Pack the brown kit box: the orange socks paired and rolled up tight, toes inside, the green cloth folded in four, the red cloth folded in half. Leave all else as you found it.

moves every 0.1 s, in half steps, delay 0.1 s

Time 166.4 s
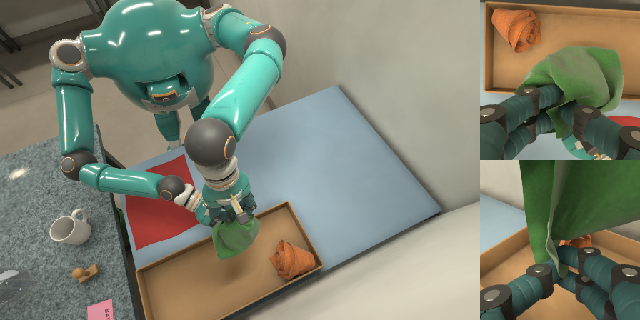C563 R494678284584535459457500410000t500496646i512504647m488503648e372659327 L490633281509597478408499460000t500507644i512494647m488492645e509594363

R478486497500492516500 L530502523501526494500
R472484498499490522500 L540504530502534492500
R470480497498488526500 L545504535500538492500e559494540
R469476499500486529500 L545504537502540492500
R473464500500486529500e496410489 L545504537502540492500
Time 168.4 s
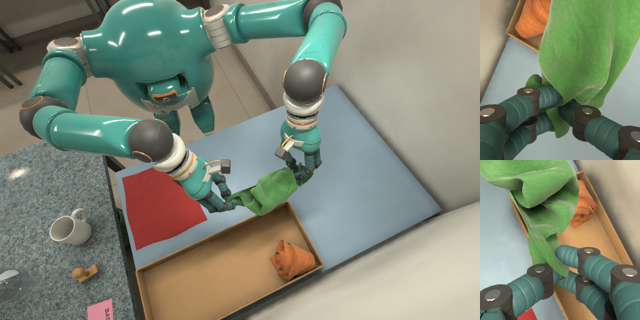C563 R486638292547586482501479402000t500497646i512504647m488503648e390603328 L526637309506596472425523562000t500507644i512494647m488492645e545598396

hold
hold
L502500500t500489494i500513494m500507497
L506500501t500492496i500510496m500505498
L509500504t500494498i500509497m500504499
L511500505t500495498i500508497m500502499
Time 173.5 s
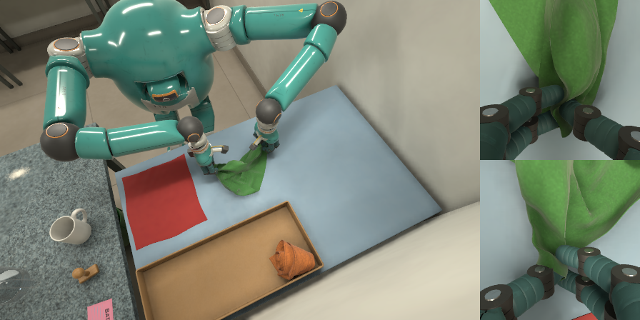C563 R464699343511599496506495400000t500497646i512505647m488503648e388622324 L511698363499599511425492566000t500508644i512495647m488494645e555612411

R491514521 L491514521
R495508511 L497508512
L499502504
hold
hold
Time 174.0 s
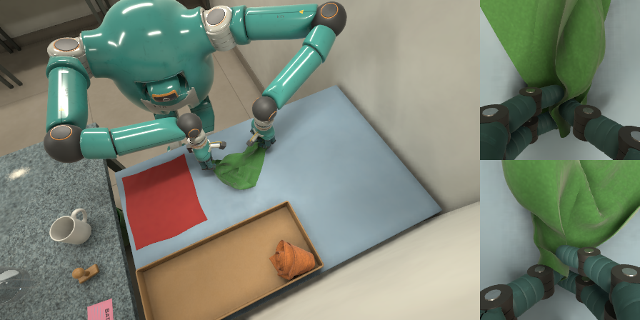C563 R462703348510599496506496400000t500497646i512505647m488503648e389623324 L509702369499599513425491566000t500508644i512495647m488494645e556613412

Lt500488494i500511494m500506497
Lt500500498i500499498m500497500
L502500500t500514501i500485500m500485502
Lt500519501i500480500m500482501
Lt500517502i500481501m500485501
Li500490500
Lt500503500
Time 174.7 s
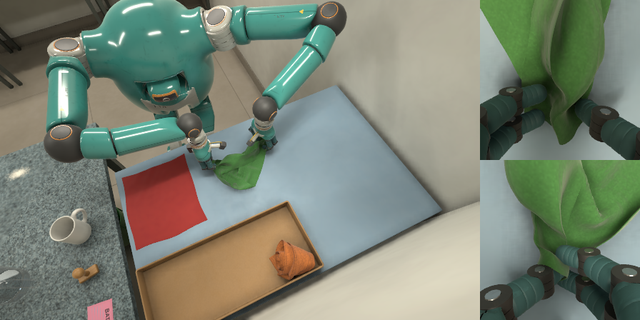C563 R462703348510599496506496400000t500497646i512505647m488503648e389623324 L510702369499599513425491566028t500524645i512478647m488478646e556613412

hold
hold
L502500502
hold
L502500502
L502500502
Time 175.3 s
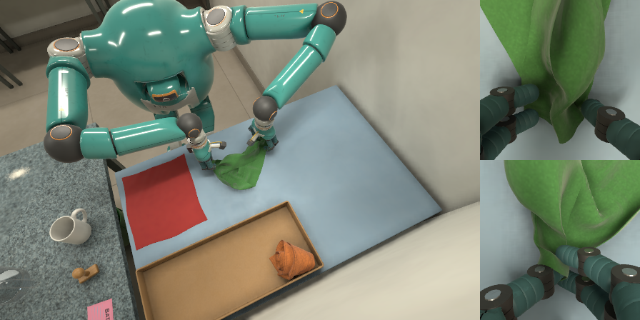C563 R462703348510599496506496400000t500497646i512505647m488503648e389623324 L510702369499599513425491566034t500526645i512475646m488475646e556613413

L503500503
L503500503
L503500503
R500496500 L505496505
R500490500 L508488508
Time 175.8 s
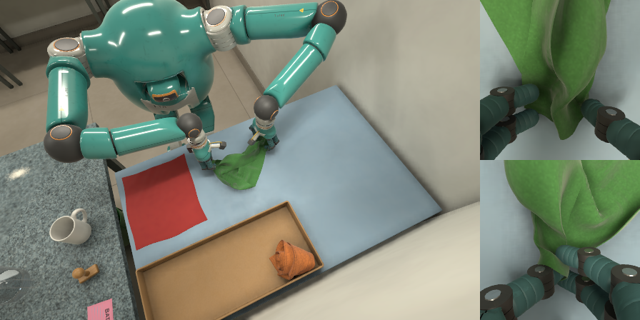C563 R462703348510599496506496400000t500497646i512505647m488503648e389623324 L511702370499599513425491566034t500526645i512475646m488475646e556613414

R500478498 L516476510
R502464498 L526462512
R508448494498500498500 L529460507500494500500
R514434485495500495500 L523470497498488500500
R520424476494500492500e493452505 L518480484497482497500
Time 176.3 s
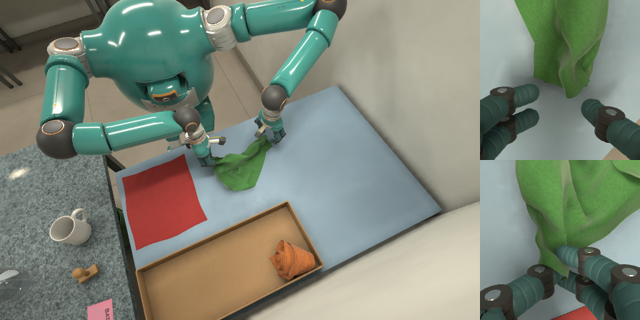C563 R463693347511599495506494400000t500497646i512505647m488503648e388619324 L516694372499599512423491563034t500526645i512475646m488475646e557610422

R525416471492500488500 L516486475495478497500
R527412469491500488500 L514488473495476497500
R528412467491500488500 L512488472495476497500
R528412467491500488500 L513490470495476497500
R528412467491500488500 L513490470495476497500
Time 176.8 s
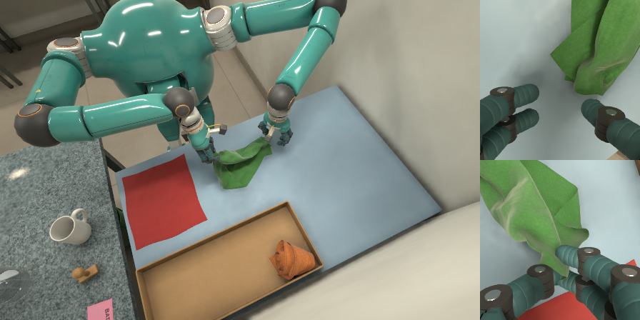C563 R470669338522597487505486401000t500497646i512505647m488503648e386607326 L520690365499600507411496546034t500526645i512475646m488475646e557609423

R528412467491500488500 L512490472495478497500
R526414467491500488500 L512492474497480497500
R524418465493500486500 L513494480497482497500
R521420462493500486500e491468510 L511496486497486497500
R517422461492500488500 L510498490496488499500
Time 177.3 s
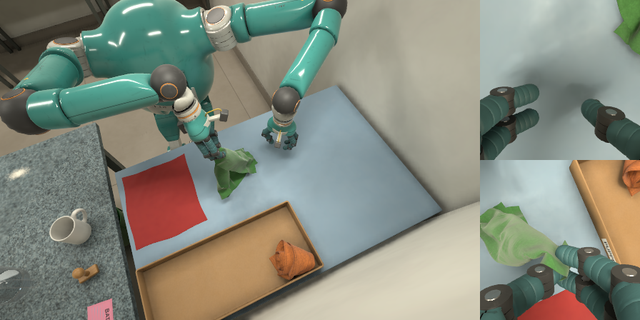C563 R478646328533592480503478403000t500497646i512504647m488503648e385598329 L524688358501600504404500528034t500526645i512475646m488475646e557609420

R517422461492500490500 L508498492498490500500
R517424461492500488500 L510500494498492498500
R519424461492500488500 L510500494498492498500
R517424461492500488500 L510500494498492500500
R517422461492500488500 L510498492498492500500
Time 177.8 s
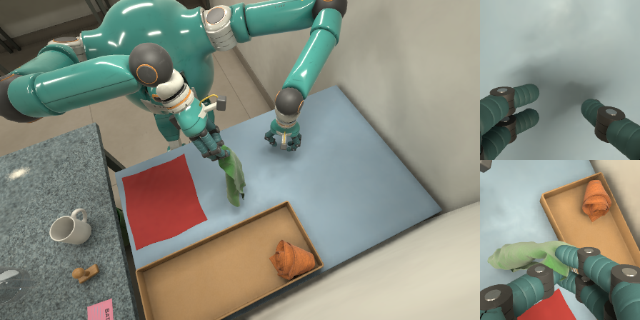C563 R483625317543586474500471404000t500497646i512504647m488503648e385591332 L526687356502600502402501519034t500526645i512475646m488475646e557609420

R517424461492500488500 L510498492498492500500
R517426463492500490500 L510498494498492498500
R514436466494500490500 L509500496498492498500
R512452476495500493500 L507500495498494500500
R505474485497500495500
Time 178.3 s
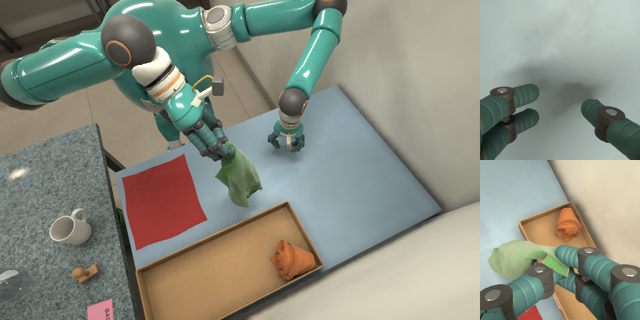C563 R488605307551580469497466406000t500497646i512504647m488503648e388586335 L529687354503600500401503512034t500526645i512475646m488475646e557609420

R501490494
hold
hold
hold
hold
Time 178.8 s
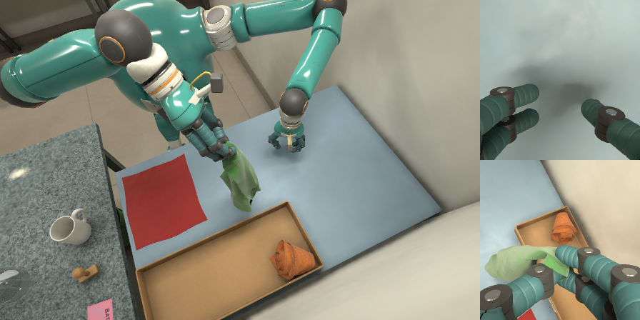C563 R488603306552579468497465406000t500497646i512504647m488503648e389585336 L529687354502600500401502511034t500526645i512475646m488475646e557609421

R500500500
hold
hold
hold
hold
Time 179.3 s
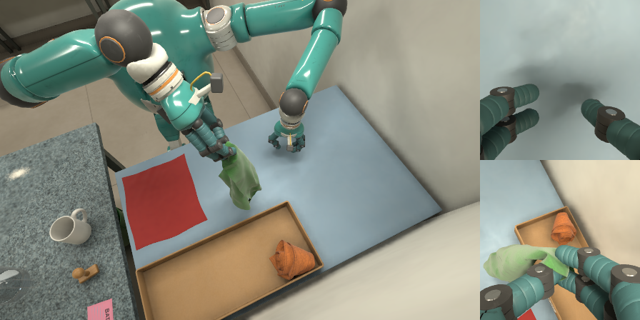C563 R488603306552579468497465406000t500497646i512504647m488503648e389585336 L529687354502600500401502511034t500526645i512475646m488475646e557609421

hold
hold
hold
hold
hold
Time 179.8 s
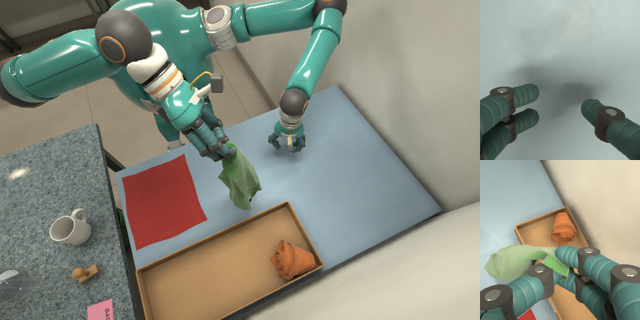C563 R488603306552579468497465406000t500497646i512504647m488503648e389585336 L529687354502600500401502511034t500526645i512475646m488475646e557609421

hold
hold
hold
hold
hold
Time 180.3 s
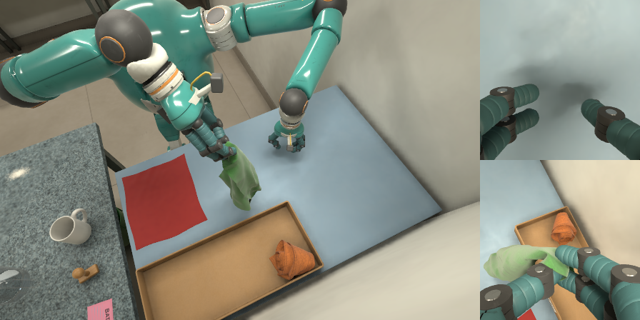C563 R488603306552579468497465406000t500497646i512504647m488503648e389585336 L529687354502600500401502511034t500526645i512475646m488475646e557609421

hold
hold
hold
hold
hold
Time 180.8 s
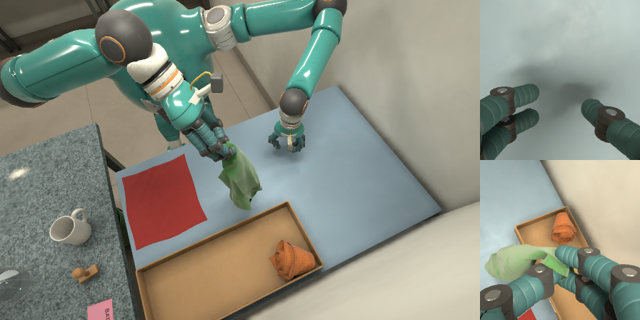C563 R488603306552579468497465406000t500497646i512504647m488503648e389585336 L529687354502600500401502511034t500526645i512475646m488475646e557609421

hold
hold
R513506497498500500500 L506500501500496500500
R528512494498500498500 L513500505500494500500
R545522490498500498500 L524500512500490500500
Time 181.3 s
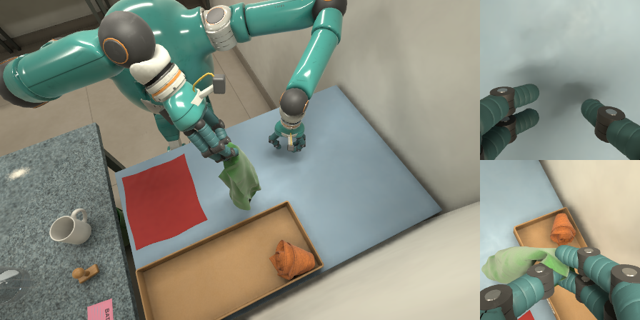C563 R490604305552579468497464407000t500497646i512504647m488503648e390585336 L530687354503600500400502509034t500526645i512475646m488475646e557609421

R559528485498502498500 L531500515500486500500
R567534484497502495500 L535500516500484500500
R565534486 L534500514500486500500
R546540496 L528500512500488500500
R523546509502500502500 L520498511498490500500
